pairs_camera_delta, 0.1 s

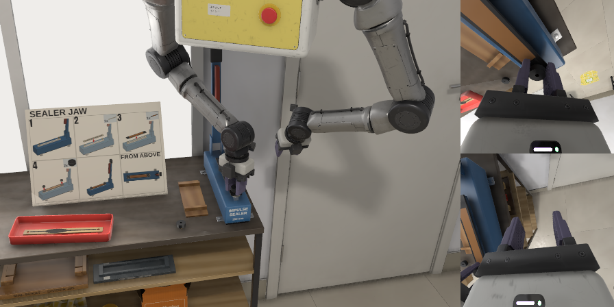R 183 -14 1722, -15 43 89, 98 -8 20, 52. L 16 101 1607, -3 87 49, 79 32 -52, 27. Base. Camera 979, 3 -87 -49

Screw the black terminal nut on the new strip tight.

R: position x=+0 y=+0 z=+0 | L: position x=+0 y=+0 z=-2 rotation rx=+0.0 ry=-0.4 rz=-0.2 grip=+10 | base forward=+0 left=+0 turn_left=+0.0
